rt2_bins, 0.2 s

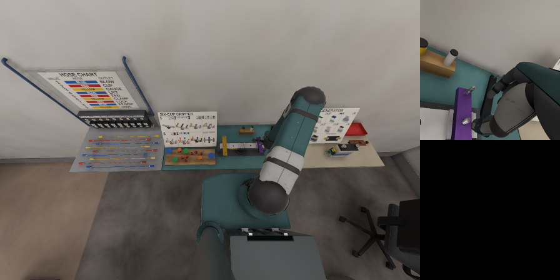R 488 -223 121, 8 -4 -100, 87 -49 9, 27, tips 15 18 125, 15 77 125, 6 44 74. Head 0 62. Camera 4 173 1037, 47 0 -88, 0 -100 0

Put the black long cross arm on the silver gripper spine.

0 146 98 119 121 116 119 183 128 128 128 128 128 128 128 128 128 128 128
